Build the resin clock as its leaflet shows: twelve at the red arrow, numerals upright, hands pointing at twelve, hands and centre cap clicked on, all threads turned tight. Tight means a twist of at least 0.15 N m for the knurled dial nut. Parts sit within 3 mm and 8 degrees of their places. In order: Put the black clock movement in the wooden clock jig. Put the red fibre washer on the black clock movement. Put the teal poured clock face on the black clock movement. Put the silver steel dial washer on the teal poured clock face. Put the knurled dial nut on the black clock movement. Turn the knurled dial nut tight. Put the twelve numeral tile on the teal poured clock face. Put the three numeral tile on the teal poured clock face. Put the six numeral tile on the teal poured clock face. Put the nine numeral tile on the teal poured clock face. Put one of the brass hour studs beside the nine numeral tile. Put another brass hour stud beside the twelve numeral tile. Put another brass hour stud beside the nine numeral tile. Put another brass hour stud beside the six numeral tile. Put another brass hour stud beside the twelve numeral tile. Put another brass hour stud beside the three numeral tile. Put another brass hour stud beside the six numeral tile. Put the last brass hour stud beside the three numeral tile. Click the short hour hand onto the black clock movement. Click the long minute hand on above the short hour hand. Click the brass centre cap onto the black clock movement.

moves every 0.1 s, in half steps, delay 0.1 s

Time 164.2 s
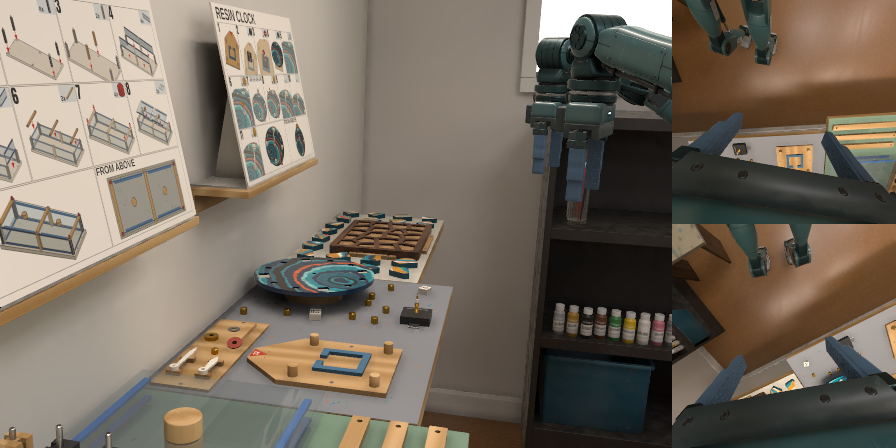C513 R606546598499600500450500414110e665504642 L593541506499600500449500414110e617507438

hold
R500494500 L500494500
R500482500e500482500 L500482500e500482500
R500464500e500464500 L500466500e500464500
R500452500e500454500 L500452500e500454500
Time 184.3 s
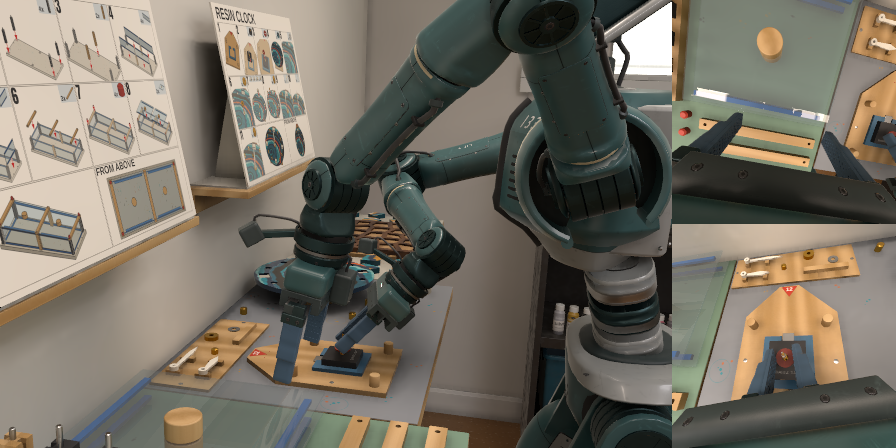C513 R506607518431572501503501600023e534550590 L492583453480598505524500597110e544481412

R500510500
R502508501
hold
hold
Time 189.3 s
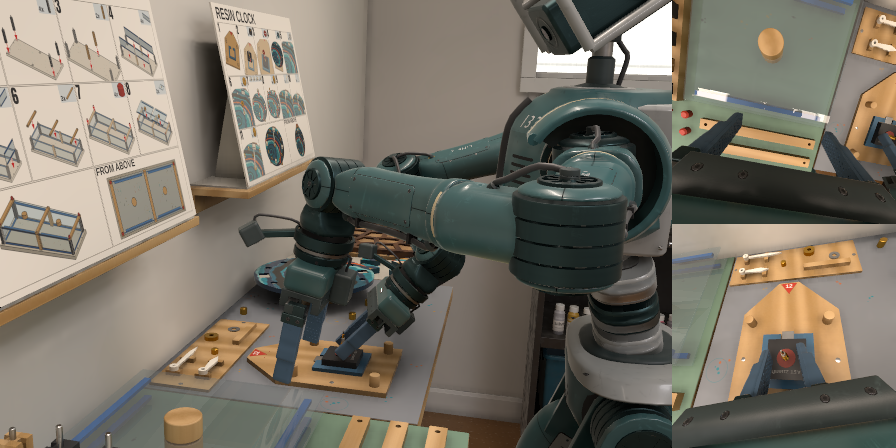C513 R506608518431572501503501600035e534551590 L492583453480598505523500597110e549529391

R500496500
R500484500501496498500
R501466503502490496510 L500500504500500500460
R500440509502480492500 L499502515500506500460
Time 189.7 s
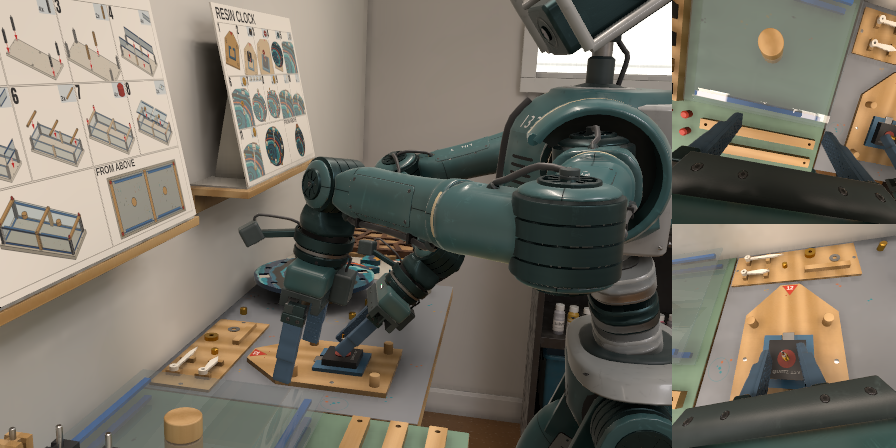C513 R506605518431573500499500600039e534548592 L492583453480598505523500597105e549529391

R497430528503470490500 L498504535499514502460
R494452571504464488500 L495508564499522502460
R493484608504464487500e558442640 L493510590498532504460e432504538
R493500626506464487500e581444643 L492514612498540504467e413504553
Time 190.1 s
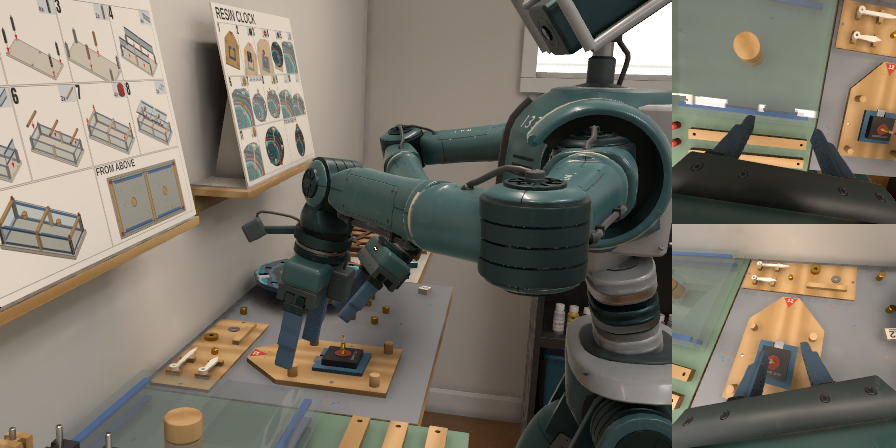C513 R505595528438578488479498598045e537539605 L491585463480598507535501594073e543530393

R494504629506464487500e595448628 L490516624500546504500
R494506629508466488500 L490518629500548504500
R495504627507466490500 L490516629500548504500
R495504627507464490500e598454568 L492514630500546504500
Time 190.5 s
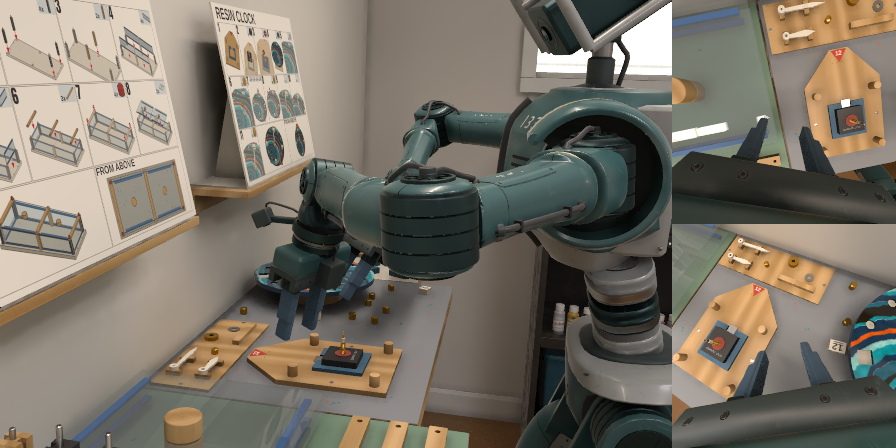C513 R504596559451584477451496587045e562526637 L489588492480597513567504574045e520533413

R494504629509464491500 L492516630502546505500
R492504628511464492500 L491516627502548505500
R493506631511464492500 L491516627503548504500e452506601
R493506631512464495500 L492516630503548504500
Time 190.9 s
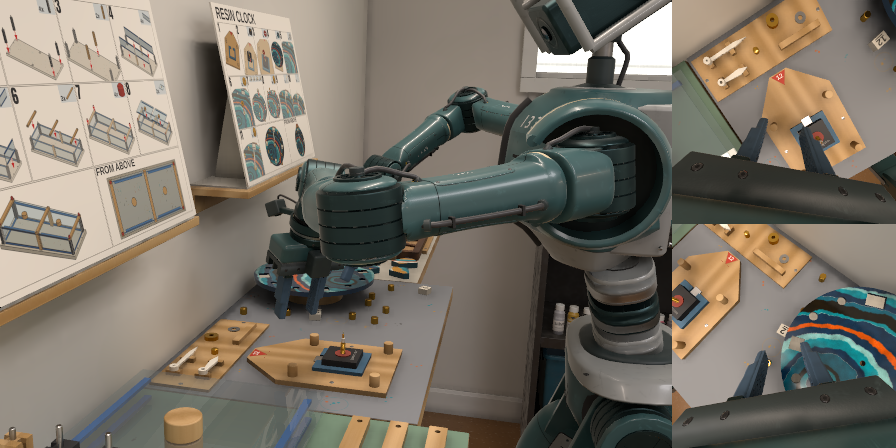C513 R503597587463588472431494572045e579521645 L487592520483597520588506546045e507535435

R496504630512462495500 L490516629504548506500
R497504628512462495500 L491516627504546506500
R494504629513462495500 L490516629504546504500
R493506631513464497500e500504500 L490516629504546504500
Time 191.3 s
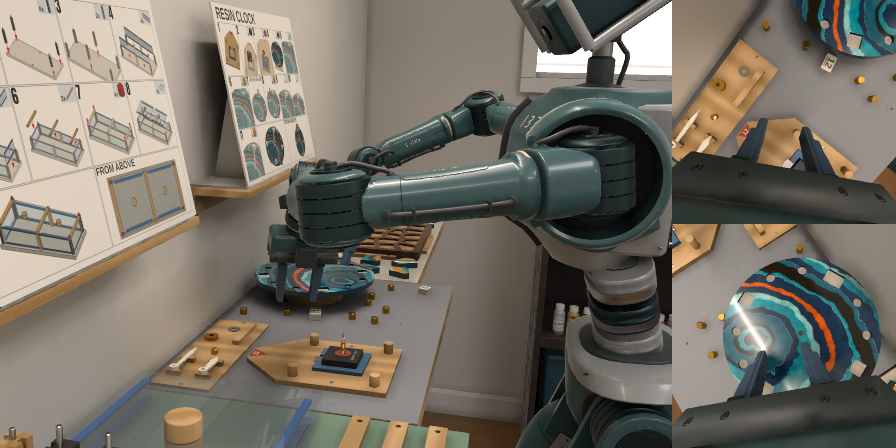C513 R502598612473592471416492553045e585523648 L486595544487596525598508517045e503537453

R492506628513464497500 L490516624504546504500
R494506615512466499500 L492516610504542504500
R495510591512474499500 L493518586504534502500
R497520556507484499500 L495524551504520502500
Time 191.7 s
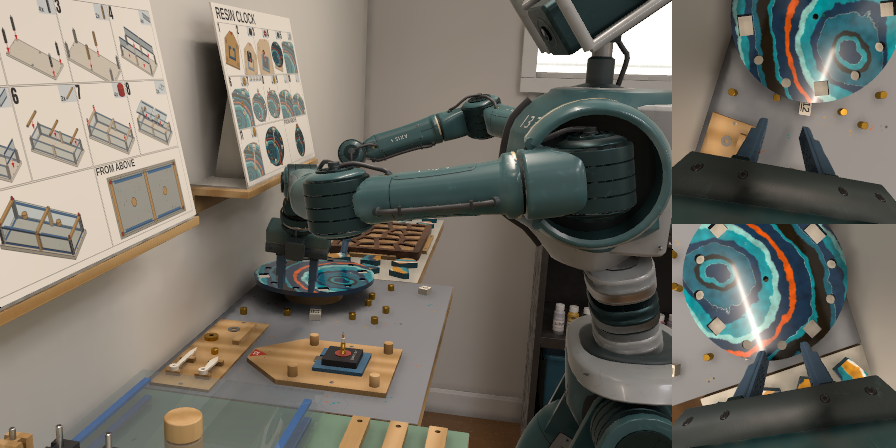C513 R501599637481594473405490531045e584525647 L485598569495595530598510485045e504541477

R498524521504494500500 L495524520
R498516504 L495516502
hold
hold
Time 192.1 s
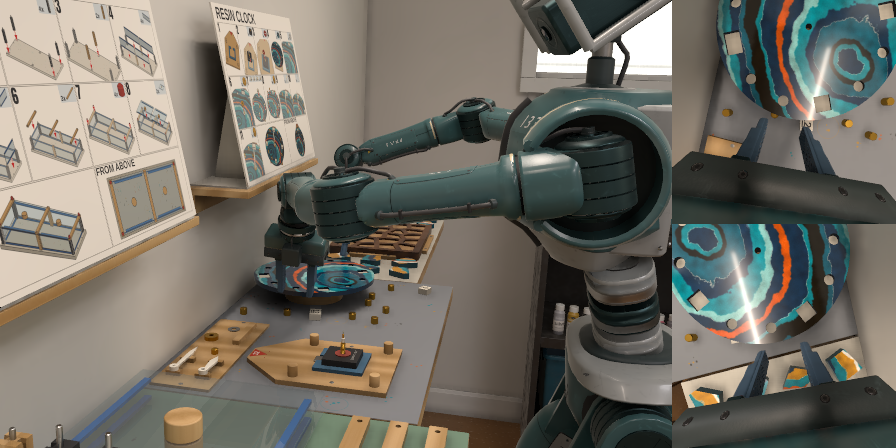C513 R501603642483595474404490526045e581527647 L484602574496595531597511480045e507544484

hold
hold
hold
R502498501
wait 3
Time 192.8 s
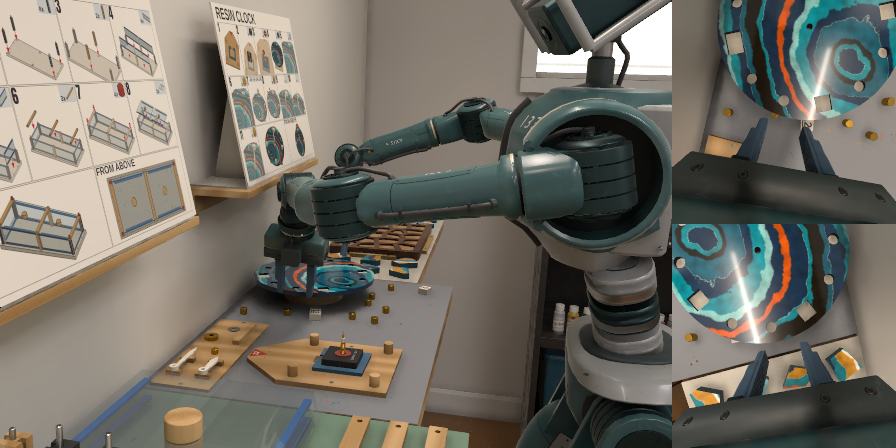C513 R501602642483595475404489526045e582527647 L484602574496595532597511480045e507544484

R499514497 L500514500
R496528496 L499526502497500501500
R495534493498498499500 L498532508
R494532490 L501528512
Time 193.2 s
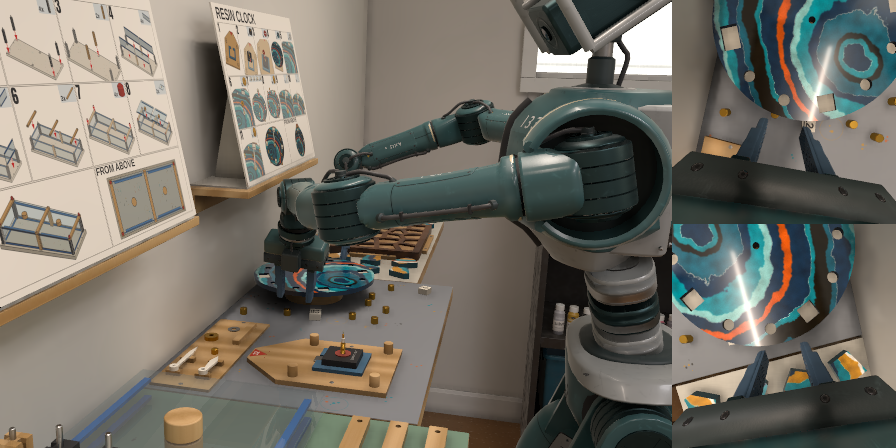C513 R500607641483595474404490526045e580529646 L484606575496595531597511480045e508545486

R495520487 L502518514
R497508483 L503506517
R497500483 L505502518
R495500482 L507502517
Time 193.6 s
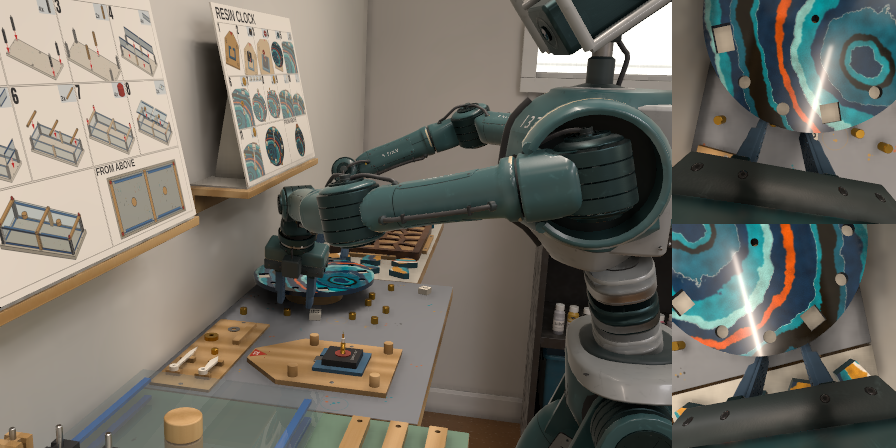C513 R500610639483595475404490525045e579529646 L484609577495595530597511480045e509546489

R494500481 L509500518
R492500480 L509500518
hold
hold
R492494480 L509496518
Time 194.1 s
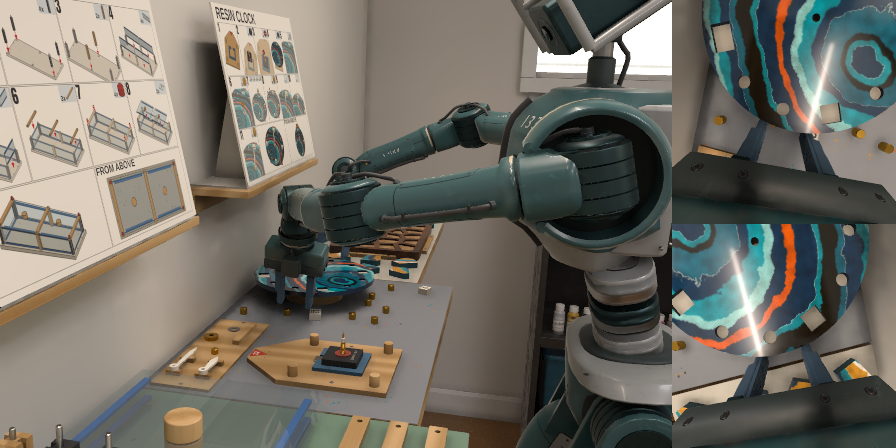C513 R500610639483596475404490525045e579529646 L484609577495596529597511480045e509546490

R492488480 L509488518
R493474479 L509474518
R494462477 L511460514
R500460464495502502500 L511454505504502500500
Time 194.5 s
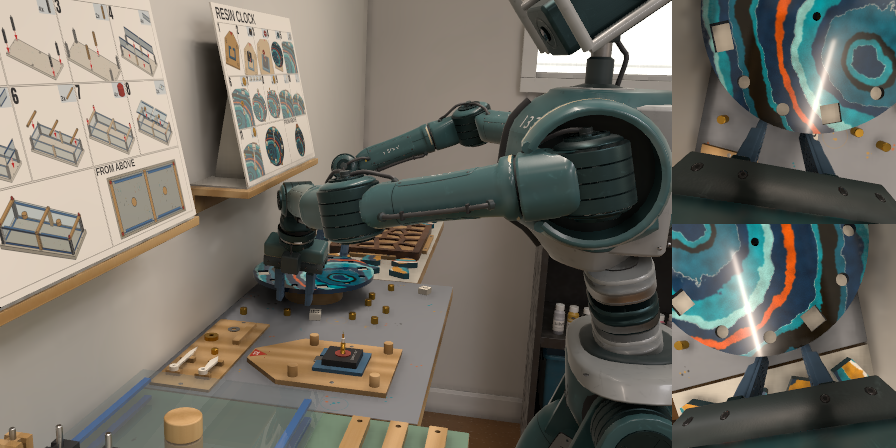C513 R500606639484596476404490525045e580528646 L484605576495596528597511480045e509544489

R502464450495504502500e516474504 L511460492504504500500
R510474429495508502500e515478505 L509470473507508499500
R514480413495510502500 L512478457507510499500
R519486402495512502500 L512482448505512498500
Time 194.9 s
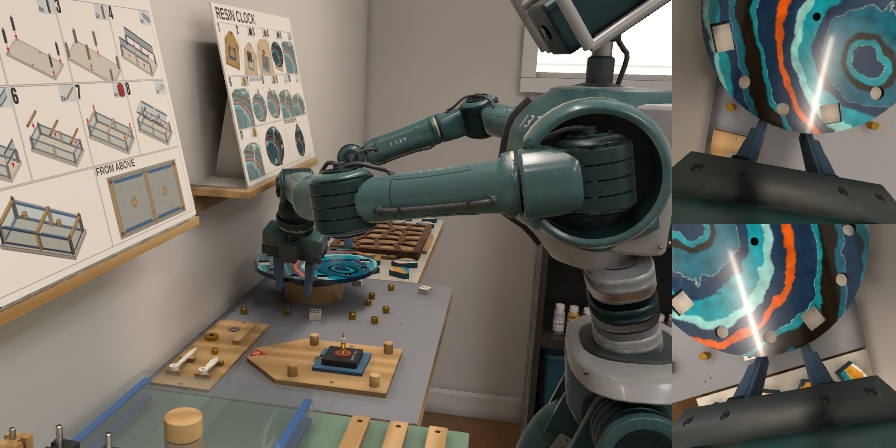C513 R502601631482595476405490530045e583524647 L484600569496596528596511476045e506542483

R518484400497512501500 L511484445505514498500
R519484398496512500500 L511484445505514498500
R519484398495512502500 L514486444505512498500
R522486397495514502500 L516486445505512498500
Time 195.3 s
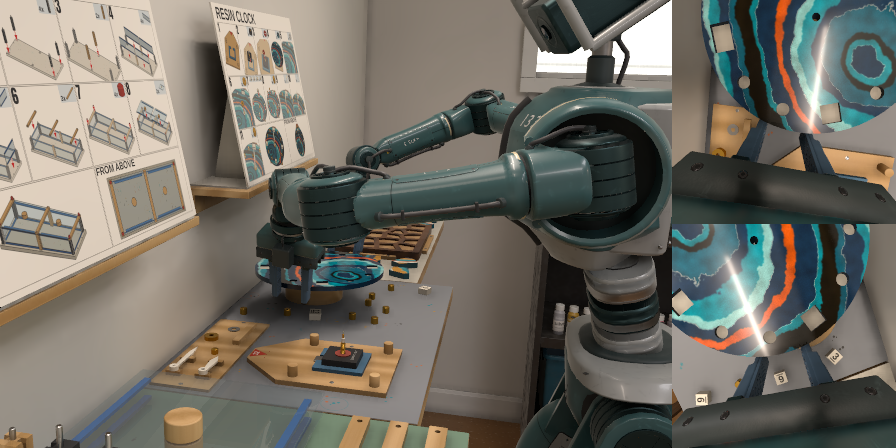C513 R508599614481596478408490538046e586522648 L483598554499596528594511467045e503541468

R520486396495514502500e485486495 L515486447505514498500
R518486395495514502500e472480488 L513488446506514496500
R515490398494512504500 L513492446508514497500
R517492399494512504500 L518494446507512499500
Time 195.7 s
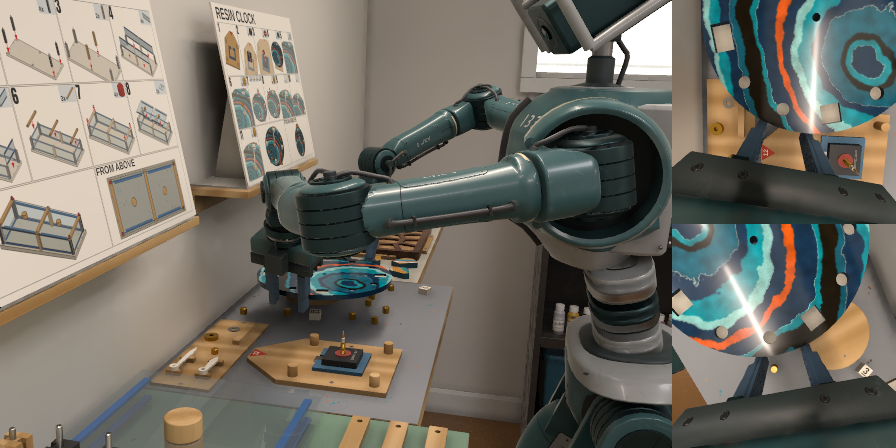C513 R514598594478596481412490547046e582519646 L483597537502596528590511458045e504540449

R517492399495512502500 L519494447505512498500
R517494399495512502500 L520496445505512498500
R514496400496512504500 L518498446505512498500
R514498400496512504500 L519502447505512498500
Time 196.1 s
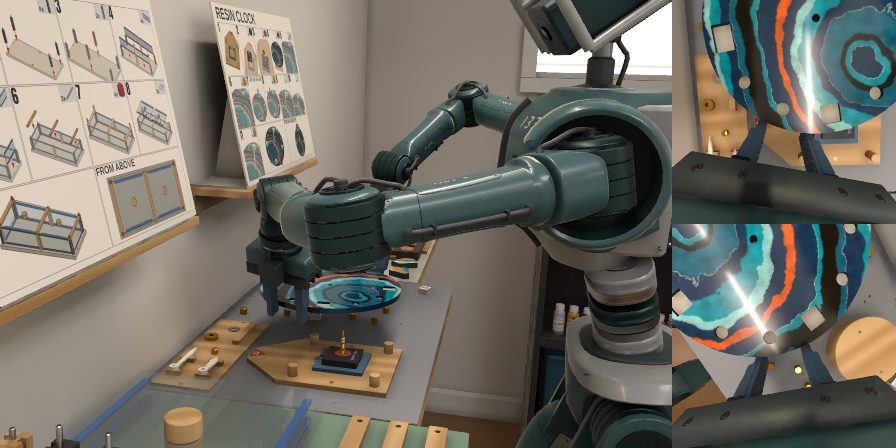C513 R519599576477596483416490554046e572518642 L484597521504596528586511451045e508540435

R510500402494510504500e431500459 L522504446504510497500
R511502401494510504500e427500453 L522506446504510497500
R509502402494510504500e426506446 L520508445506510496500
R508502408494510504500e432512444 L521508453506510496500
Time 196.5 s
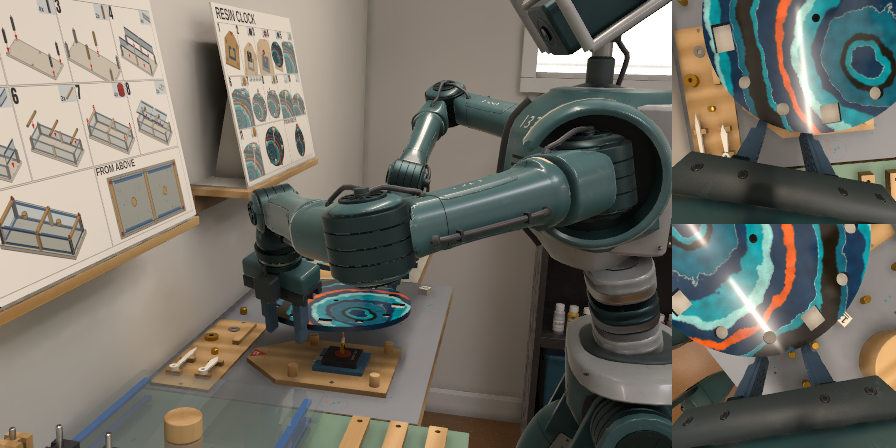C513 R523600561476596484420490559046e562518636 L485598508505596527583511445045e512540426

R506500416496510504500 L520506459505510498500
R502500428495508506500 L520504470504508497500
R498498441493506505500 L520502478504506497500
R493496456494504504500 L520502492
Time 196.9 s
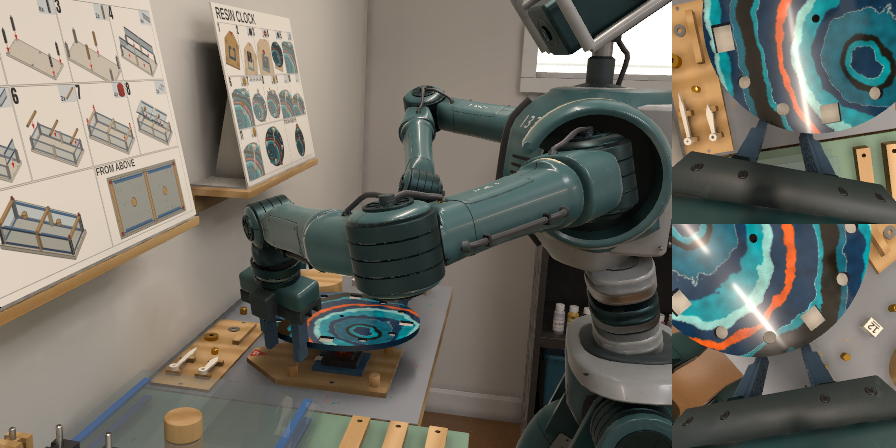C513 R527602547475596486423489563046e549520625 L486600496507596527580511441045e518539417

R489494468 L516502504504504496500
L514500512
R487492482495502506500
L516498517
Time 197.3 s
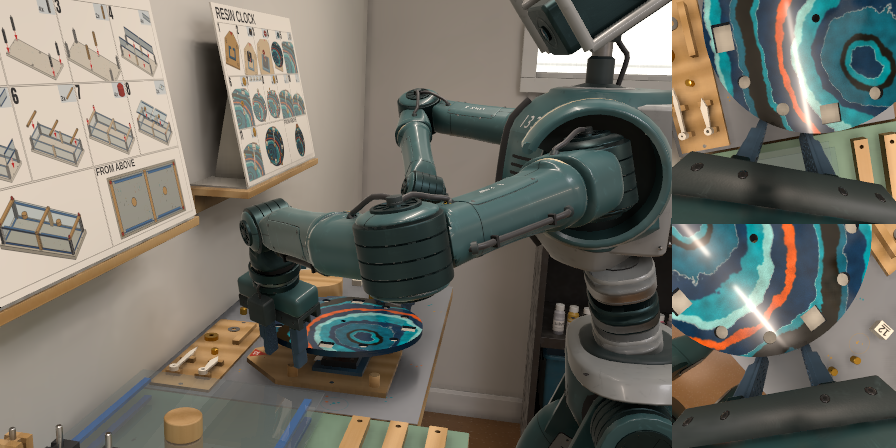C513 R527602544475596486424490564046e546522621 L486600494508596527579511440045e519539414

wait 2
R484494488
R483494489496500504500 L518502518506500496500
R483494489496500503500 L518504518
R484498488 L518508518507500495500
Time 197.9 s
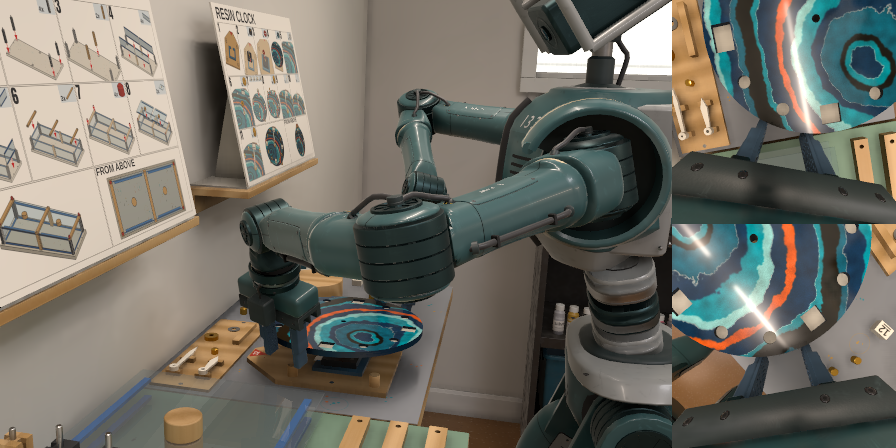C513 R527602544475596486424490564046e546522621 L486601494508596527579511440045e520539414

R486506488 L515514519
R486512488 L517520520
R486510488 L515516519
R485506486 L516512517
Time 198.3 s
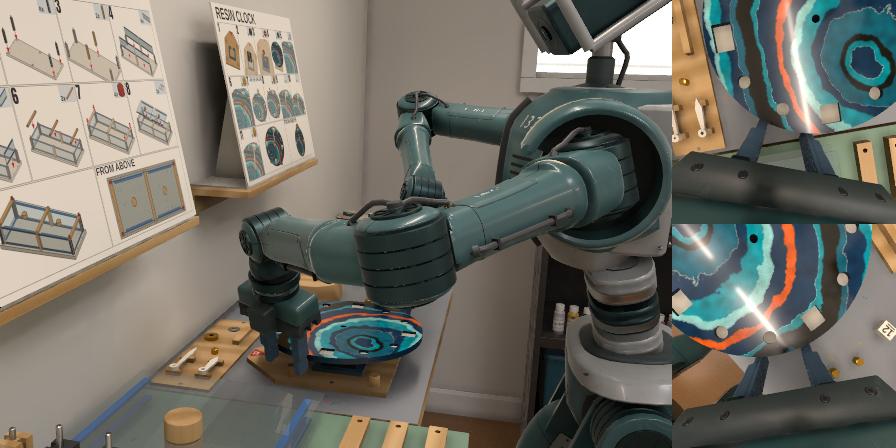C513 R527605544476596486423490563046e545524621 L486604494508596528580511440045e520541414

R485500486
hold
hold
R486498488 L517502520
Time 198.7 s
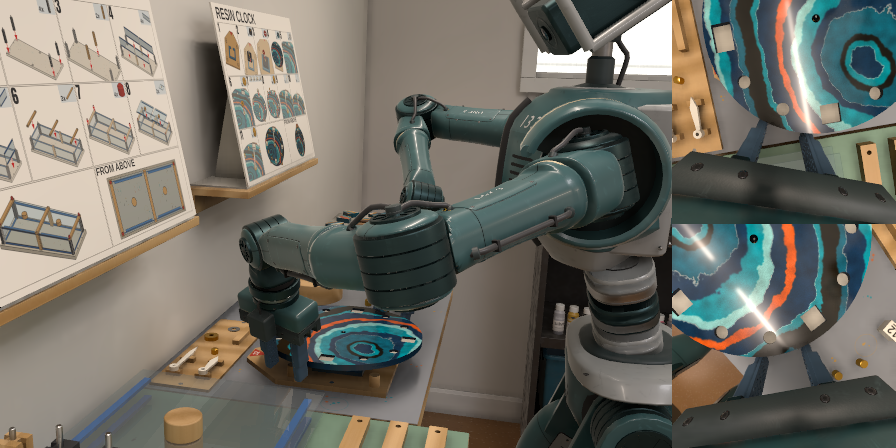C513 R527606544476596486423490563046e545525620 L486606494508596528580511440045e520542414

R486502488 L517506520
R486508488e494502490 L515512519
R484512488e494508490 L515518519
R484516488 L515522519e497508505
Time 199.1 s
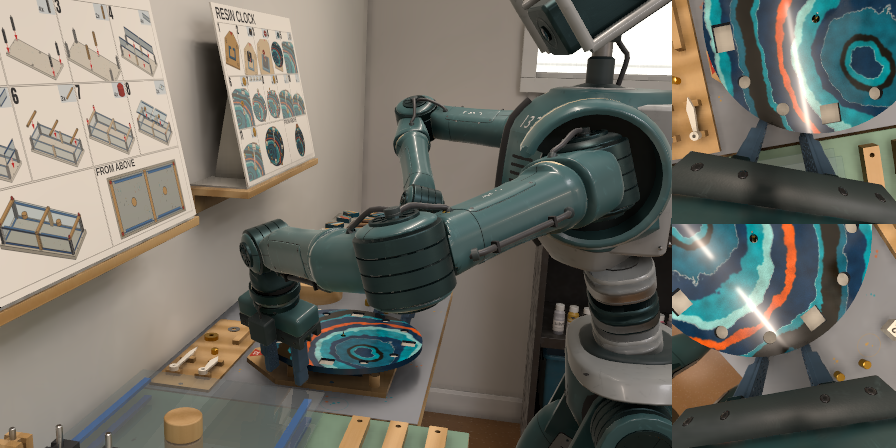C513 R527609544476596486423490563046e545525620 L486608494508596528580511440045e520543415

R486518488 L515522519e496504507
R486512488 L515516519
R487506487 L518514518
R484500488
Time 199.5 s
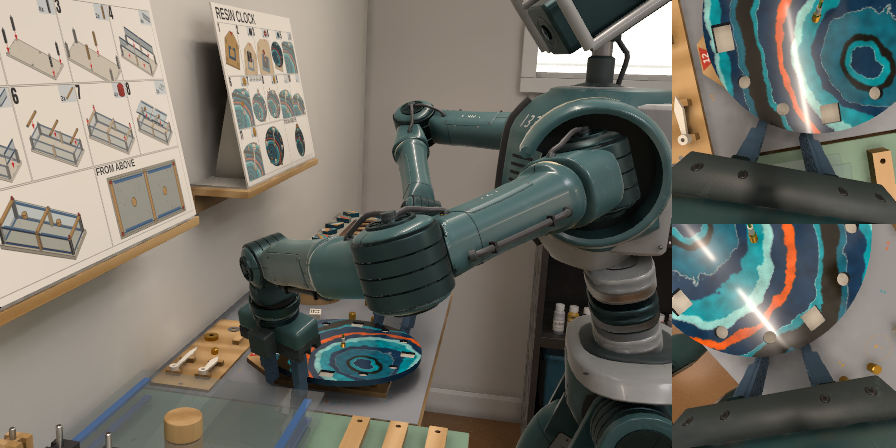C513 R527613544476596486423490563046e544528619 L486612494508595528580511440045e519543415

hold
hold
R488496492 L512500512
R492496498 L508500506
R498494504 L502500501
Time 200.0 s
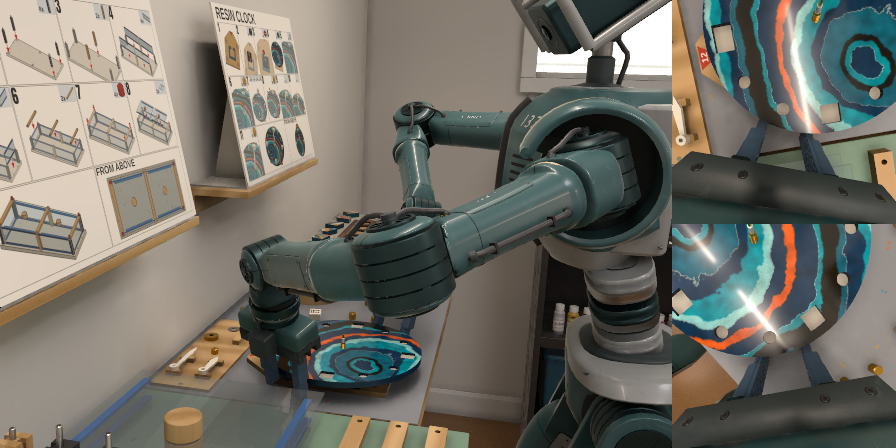C513 R527613544475596485423490563046e545528620 L486613494509595529580511441045e520544415

R505492509 L498496495
R510486512 L493488488
R510478512500500500500 L492478485500498500500
R505472507501496498500 L495470491500494500500
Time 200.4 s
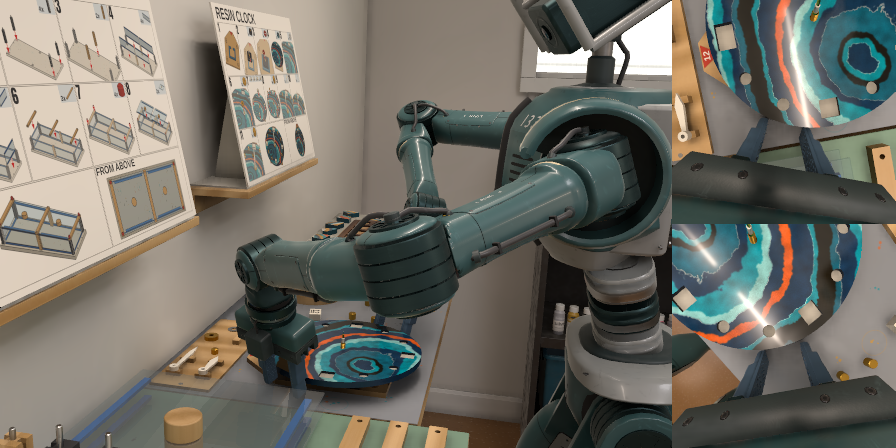C513 R529610546474595484424490564045e547527623 L485610492510595530580511441045e520543414

R502466505504488496500 L498462499500486500489
R502454514508474493500 L497452510499470497500
R504442529510460489500 L492448521502452496500
R507446548512446488500 L488466534504436496500
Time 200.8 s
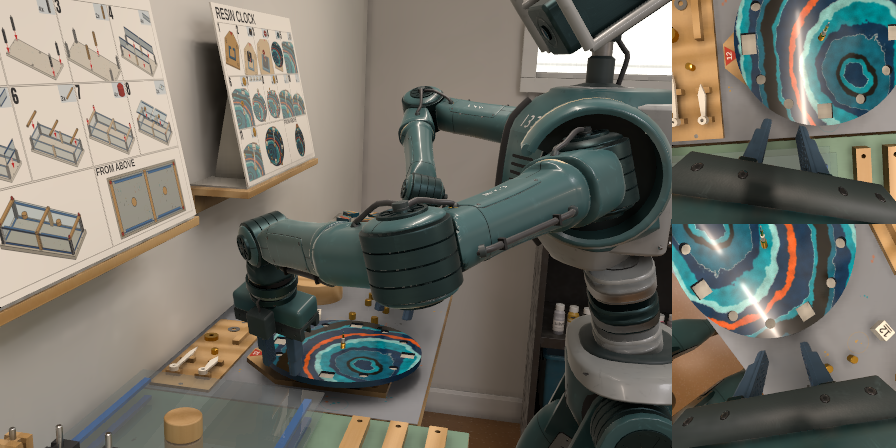C513 R529602548480597485416490553045e549520624 L484602493506595532588510454034e521540413

R509458563514436489500e548448535 L482488545507424495500
R509470576517432493500e553460537 L480502550510420494500
R510474583519430494500 L479506552512420495500
R511476586520430496500 L477506551513420497500e480506526
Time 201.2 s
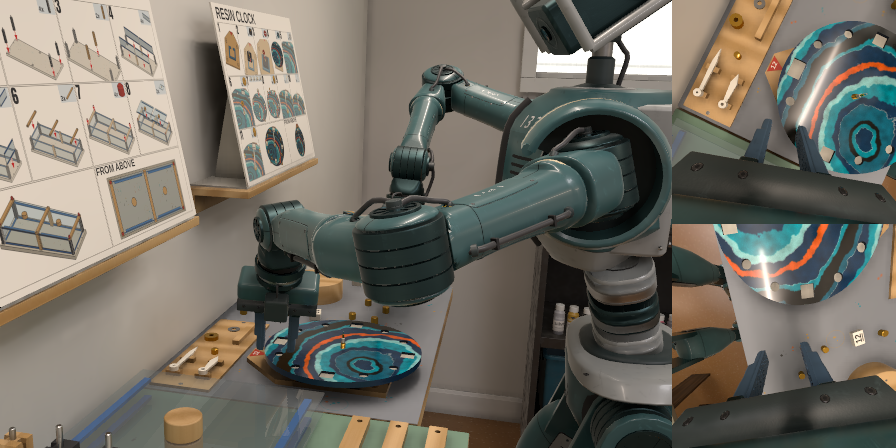C513 R531594562492599490401493509045e558509631 L481600502490593536599508507034e519540415

R507476586519430498500 L477506551513420500500e478512536
R506476588520430501500 L478506549513420502500
R504476587521430503500e563504536 L477506547512420504500
R504476587520430505500e576522544 L477508547511420505500
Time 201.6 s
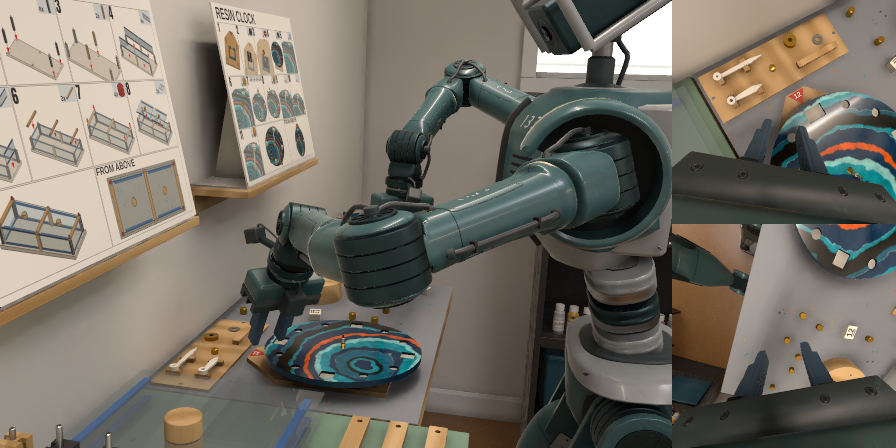C513 R533588583494600503412496452045e575507641 L475601514466589531574504567034e514545425

R503476584516432508500e582524538 L476506548510424507500
R502480577515438510500e583528535 L467508566508436506500
R500482563513448509500e573534527 L457510588504454504500
R501494543508464506500 L449512607503470504500
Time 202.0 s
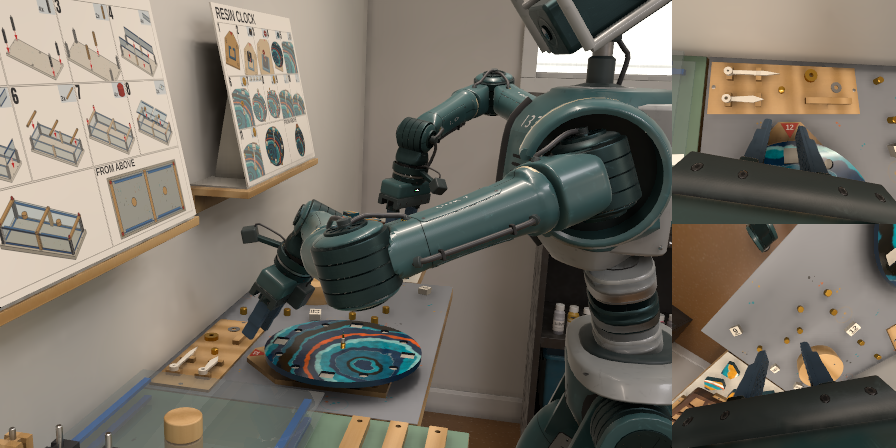C513 R534584598486599509438498421045e588512647 L469602526452586519539502592034e509550438

R499502524505480503500 L447512616501480503500
R500504509504492502500 L449512611501486503500
L454514598502488501500
L470520561502492501500
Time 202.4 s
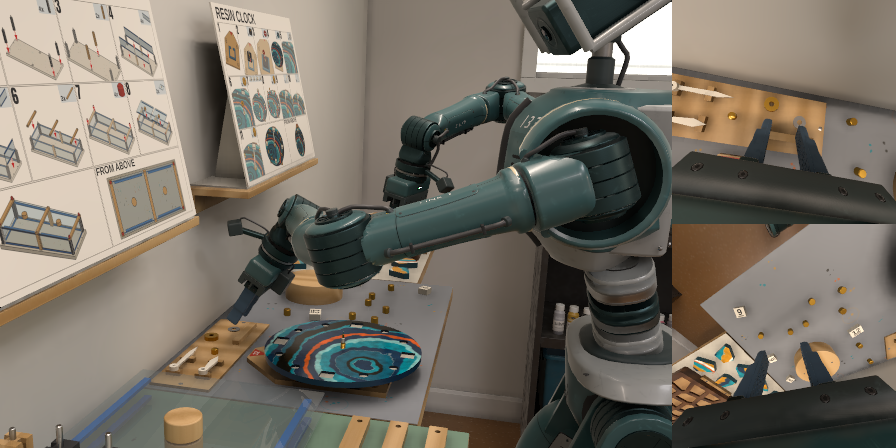C513 R534584602482598510449500414045e596516649 L458606551448585511524501597034e507553473

L486526529
L495520506
hold
hold
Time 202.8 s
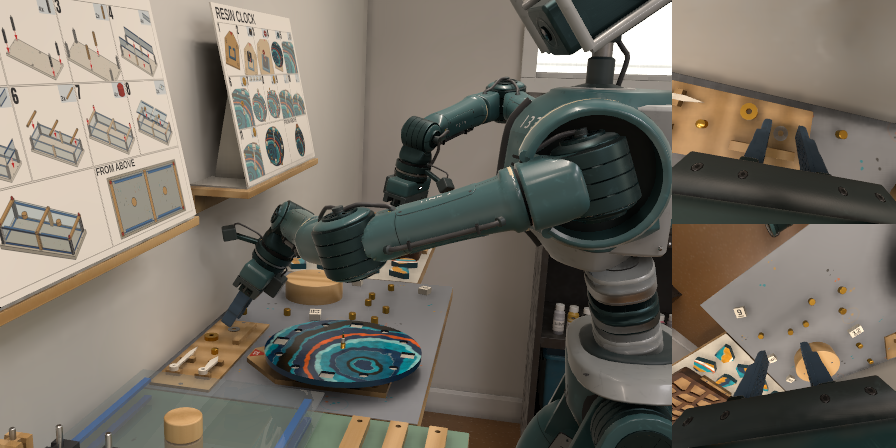C513 R534584602482598510449500414045e596516649 L456609555448585511522501597034e508555478

hold
L498506499
L498514499
L498518499
L498514499
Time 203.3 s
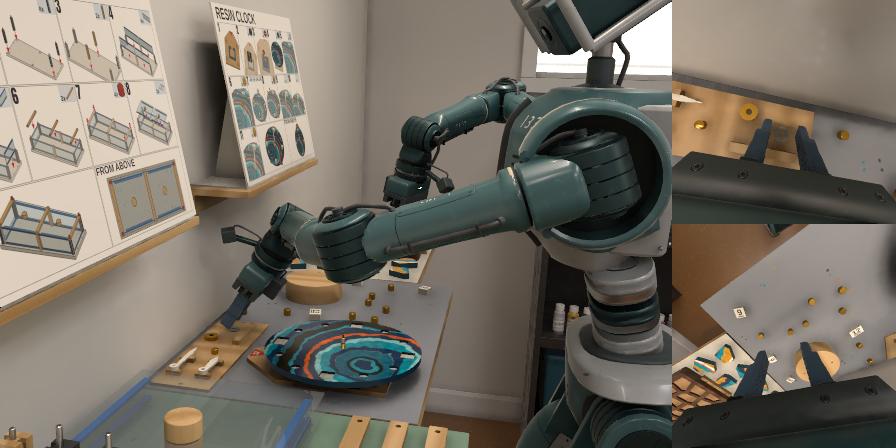C513 R534584602482598510449500414045e596516649 L456610555448585511523501597034e509555478

L500508500
hold
L500502500502500501500
L501502498502500501482
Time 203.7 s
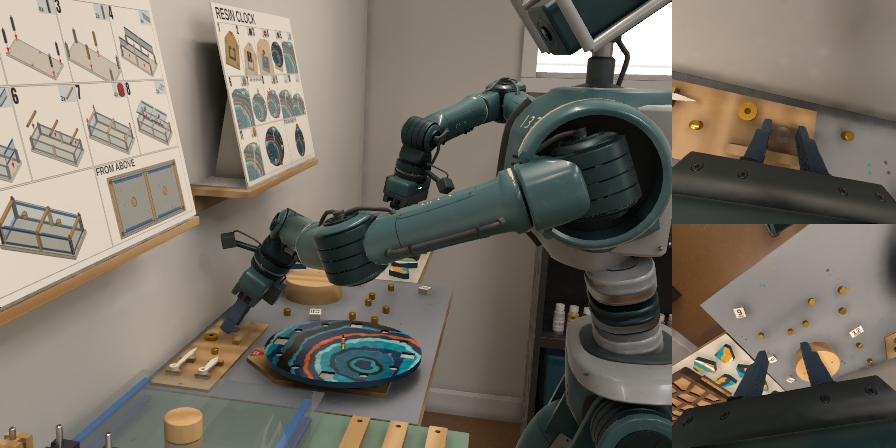C513 R534584602482598510449500414045e596516649 L456612555448585511523501597034e509556478

hold
hold
hold
hold
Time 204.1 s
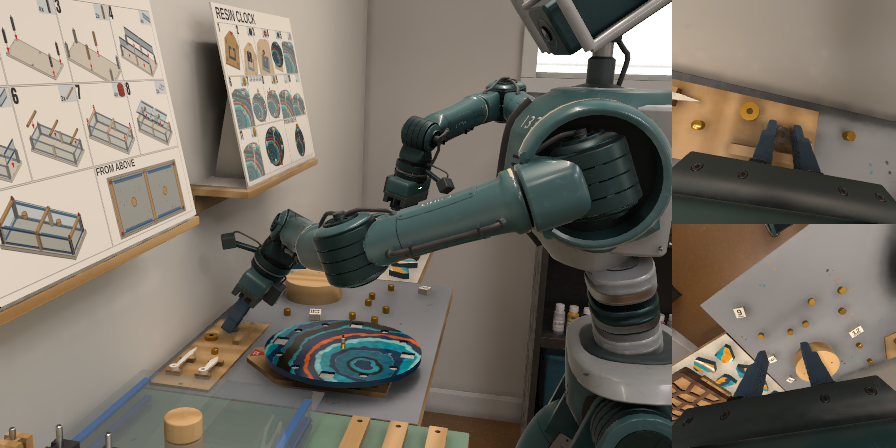C513 R534583602482598510449500414045e596516649 L456612554447584512523500597020e509556477

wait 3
L499500502500500500510
L499500502500500500506
hold
hold
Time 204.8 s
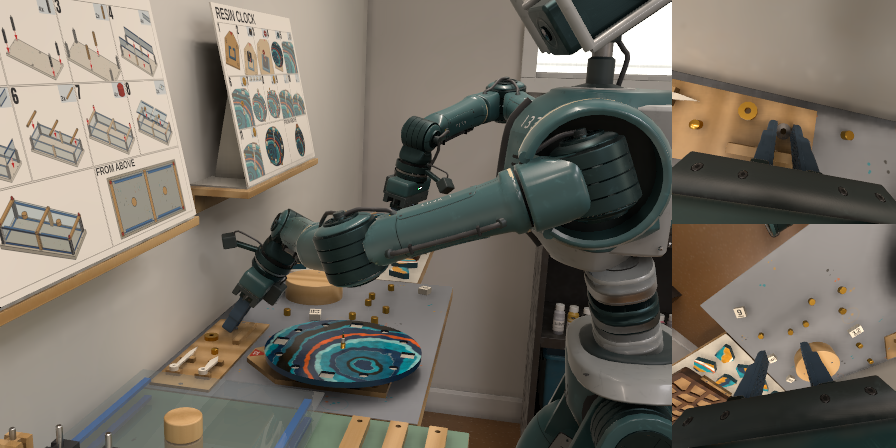C513 R534584602482598510449500414045e596516649 L456612555447584512523501597020e509556478

hold
hold
hold
hold
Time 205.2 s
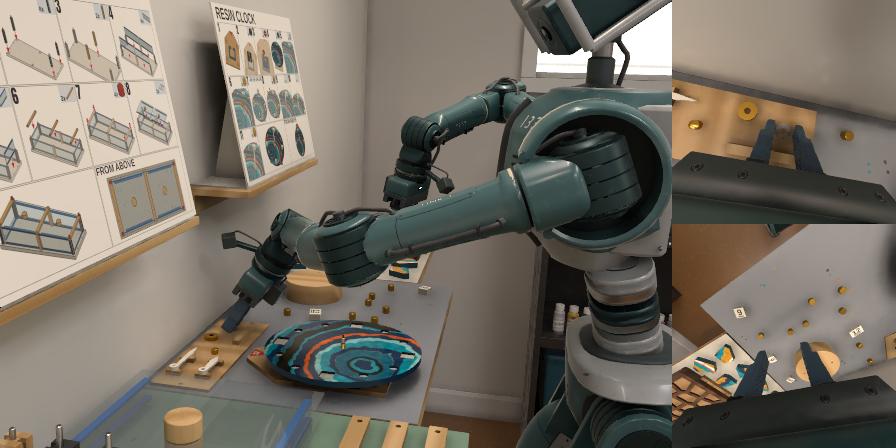C513 R534584602482598510449500414045e596516649 L456612555447584512523501597026e509556478

L498498499
L493498501499500497500
L492500503
hold
hold
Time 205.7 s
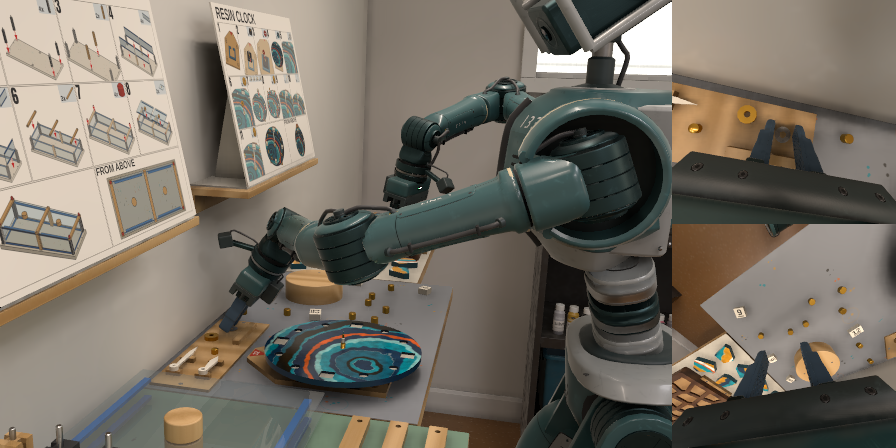C513 R534584602482598510449500414045e596516649 L455612555448585511523501597026e509556479

L500500500500500500490
hold
hold
hold
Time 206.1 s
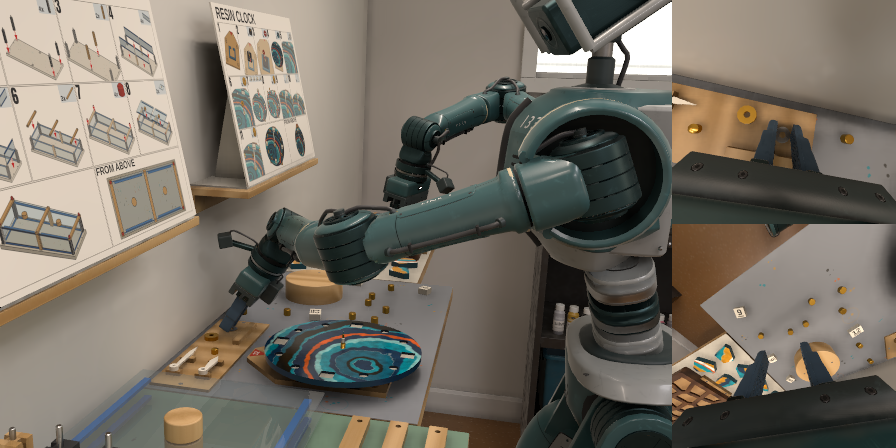C513 R534584602482598510449500414045e596516649 L455612555448585511523501597019e509556479

hold
hold
L503488499
L510476494
L531468478500496500500
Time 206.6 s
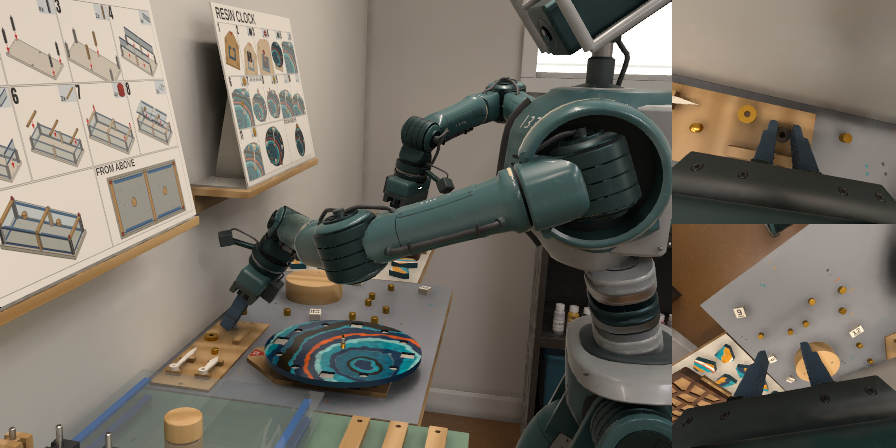C513 R534584602482598510449500414045e596516649 L456610555448585512523501597019e508555478

L554466458500492500500
L578464442500488500500
L592464432498484499500e493492434
L599470426498468499500
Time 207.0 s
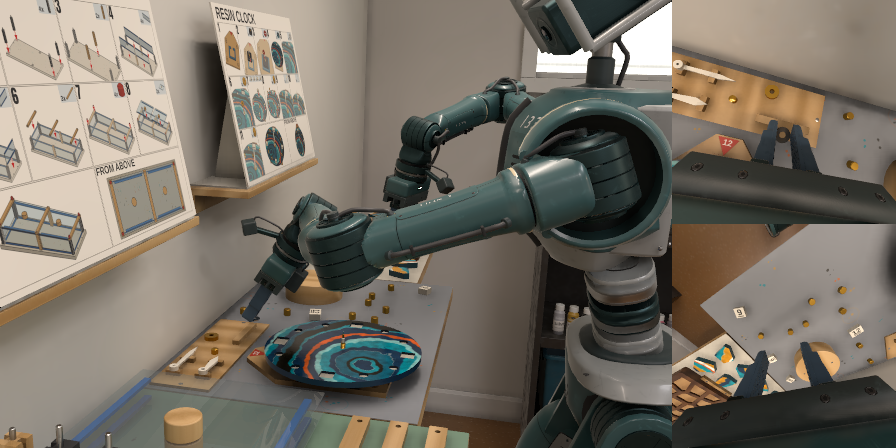C513 R534584602482598510449500414045e596516649 L471603544447584508515500599019e506554464

L601474423498448499500e499496475
L603480422501436498500e493476492
L602480421500432500500e488458507
L594484428498436499500e487454513
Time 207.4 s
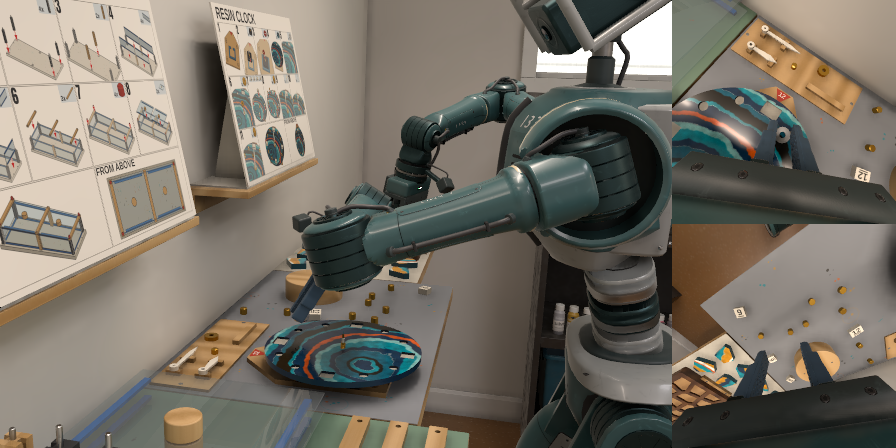C513 R534584602482598510449500414045e596516649 L492598527448584487474498596019e505550461

L580488442498446499500e489458517
L553496460498462499500e494472513
L529504477498478499500e497486510
L513506491499490497500e499494506
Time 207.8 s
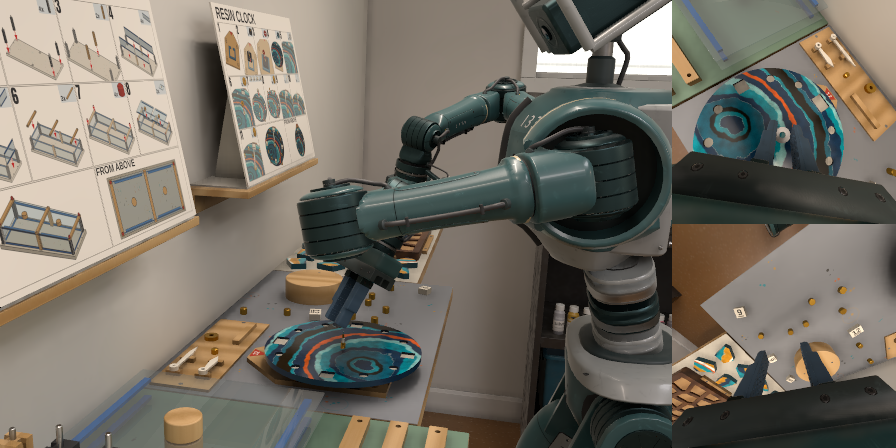C513 R534584602482598510449500414045e596516649 L504596518453584473449498586019e504544463

hold
L500500500
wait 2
L500502500
L500506500e498490504
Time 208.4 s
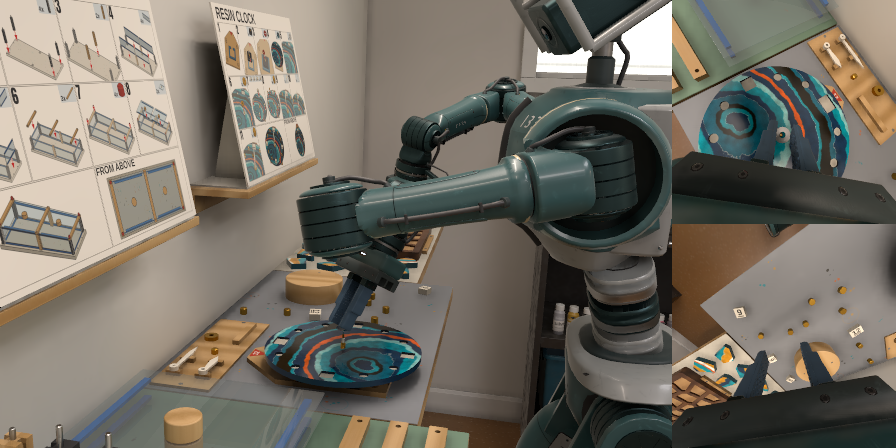C513 R534584602482598510449500414045e596516649 L504597518454584472446499584019e503543463

L500510500498500499500e497488505
L500510500e498492504
L502508501e499498502
L500504500e499496502
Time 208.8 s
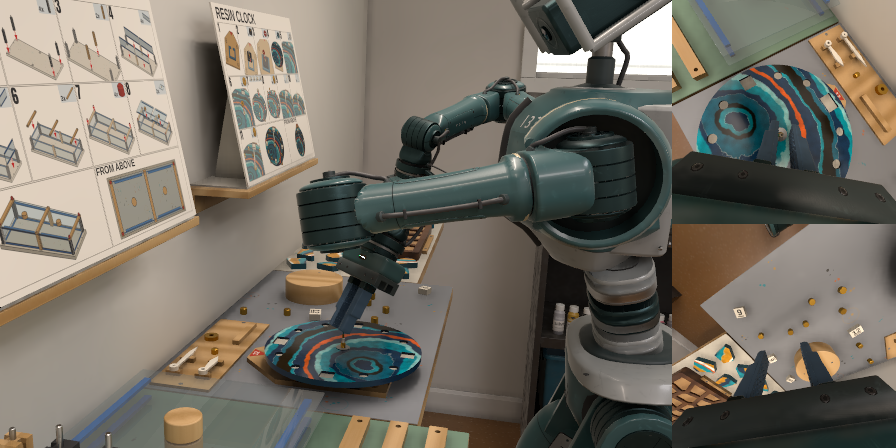C513 R534584602482598510449500414045e596516649 L505599518455584471446500584016e503542464

hold
hold
L500500500500500500518
hold
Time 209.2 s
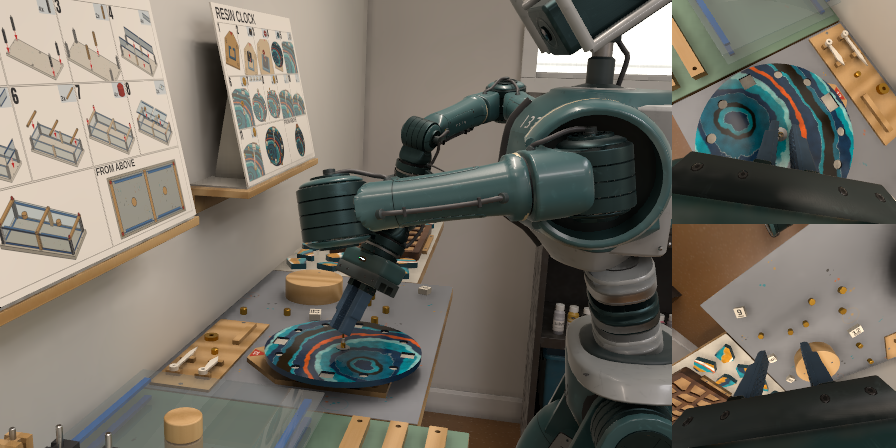C513 R534584602482598510449500414045e596516649 L505599518454584471446500584016e503541464

hold
hold
L500500500500500500503
L492500503500504500500
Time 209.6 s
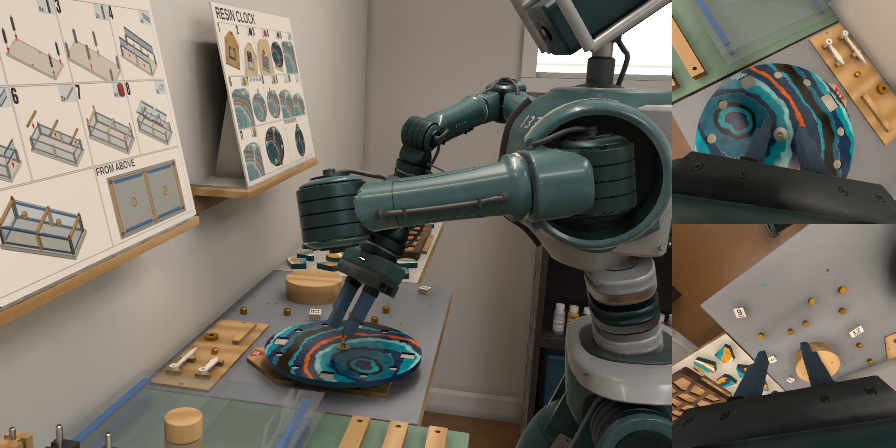C513 R534584602482598510449500414045e596516649 L505599518454584471446500584037e503541464

L480502508499510502500e496478503
L457504519498522504500e494458504
L434504530498536504500e496460500
L412506539498548504500
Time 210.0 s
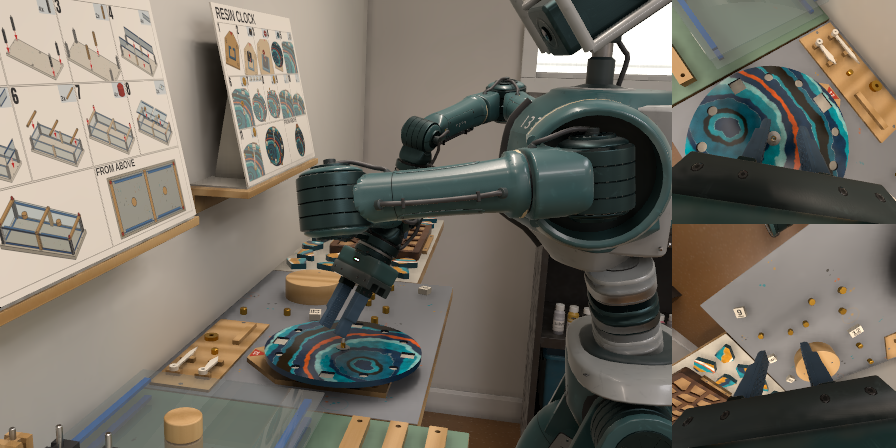C513 R534584602482598510449500414045e596516649 L498600521450583476457500590037e502535465

L395508546499556506500
L386508551501560507500
L385508552500562509500e500488482
L385508552501556507500e500490496
